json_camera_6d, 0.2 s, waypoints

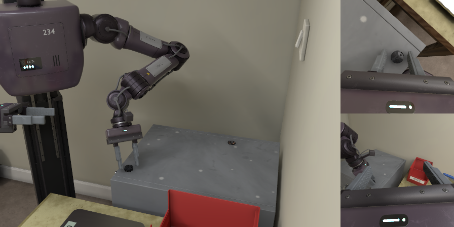R -328 6 938, 99 2 12, 12 17 -98, 110. L -134 163 1154, 18 98 -8, -94 14 -31, 44. Camera 1464, 0 -90 -43
{"right": {"position": [-0.328, 0.006, 0.938], "rotation": [0.044, -0.985, -0.168, 0.118, 0.172, -0.978], "gripper": 0.110}, "left": {"position": [-0.134, 0.163, 1.154], "rotation": [0.297, -0.132, -0.946, -0.938, 0.143, -0.315], "gripper": 0.044}}

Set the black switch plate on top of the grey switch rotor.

{"right": {"position": [-0.328, 0.006, 0.938], "rotation": [0.043, -0.985, -0.167, 0.118, 0.171, -0.978], "gripper": 0.110}, "left": {"position": [-0.133, 0.155, 1.151], "rotation": [0.299, -0.138, -0.944, -0.938, 0.138, -0.317], "gripper": 0.038}}
